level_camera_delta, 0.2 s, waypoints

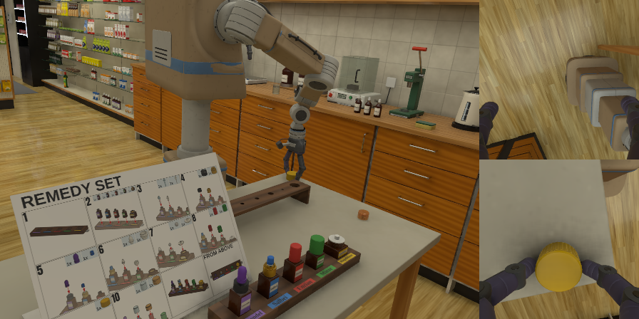R 236 527 1379, 0 100 -1, -45 1 89, 45, tips 0 -31 146, 0 30 146. L 17 130 1778, 0 100 0, 47 0 -88, 126, tips 0 75 146, 0 -74 147. Base. Camera 547, 2 33 94, 100 -6 0

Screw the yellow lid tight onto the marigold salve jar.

R500500500500500500481t500512497i500482495 L500500500 B500500500
